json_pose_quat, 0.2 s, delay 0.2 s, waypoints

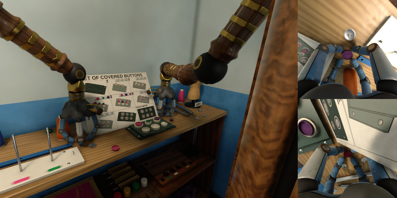R 681 -249 18, 0 0 -100, 60 -80 0, 36, tips 0 -27 179, 28 0 179, 0 28 179, -28 0 179. L 568 251 18, 0 0 -100, -100 7 0, 48, tips 0 34 179, 34 0 179, 0 -34 179, -34 0 179. Base. Camera -100 281 392, 84 -45 -29, -46 -89 4
{"right": {"position": [0.681, -0.249, 0.018], "rotation": [0.001, -0.948, -0.319, 0.000], "gripper": 0.036, "thumb": [0.000, -0.027, 0.179], "index": [0.028, 0.000, 0.179], "middle": [0.000, 0.028, 0.179], "ring": [-0.028, 0.000, 0.179]}, "left": {"position": [0.568, 0.251, 0.018], "rotation": [0.000, 0.682, -0.731, 0.002], "gripper": 0.048, "thumb": [0.000, 0.034, 0.179], "index": [0.034, 0.000, 0.179], "middle": [0.000, -0.034, 0.179], "ring": [-0.034, 0.000, 0.179]}, "base": [0.000, 0.000, 0.000]}

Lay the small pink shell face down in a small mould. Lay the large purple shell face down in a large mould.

{"right": {"position": [0.680, -0.249, 0.016], "rotation": [-0.001, -0.947, -0.320, -0.002], "gripper": 0.026, "thumb": [0.000, -0.023, 0.179], "index": [0.023, 0.000, 0.179], "middle": [0.000, 0.023, 0.179], "ring": [-0.023, 0.000, 0.179]}, "left": {"position": [0.568, 0.251, 0.017], "rotation": [0.002, 0.684, -0.729, 0.002], "gripper": 0.039, "thumb": [0.000, 0.029, 0.179], "index": [0.029, 0.000, 0.179], "middle": [0.000, -0.029, 0.179], "ring": [-0.029, 0.000, 0.179]}}
